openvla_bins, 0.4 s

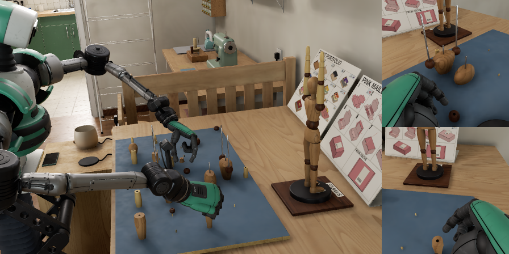R 40 203 1114, 6 55 83, 100 -6 -4, 22, tips 15 21 125, 15 73 126, 6 44 74, -10 40 66, -21 39 60. L -23 107 1454, -4 98 -19, -98 0 20, 22, tips 15 -21 124, 15 -73 125, 7 -43 74, -10 -40 66, -22 -39 60. Base. Camera 679, -7 -93 -36

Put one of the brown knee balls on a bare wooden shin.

133 144 140 128 128 128 31 128 135 126 129 120 126 128 128 126 128 127 126 127 128 126 128 128 128 128 128 128 58 128 128 128 128 128 128 128 128 128 128 128 128 128 128 128 128 128 128
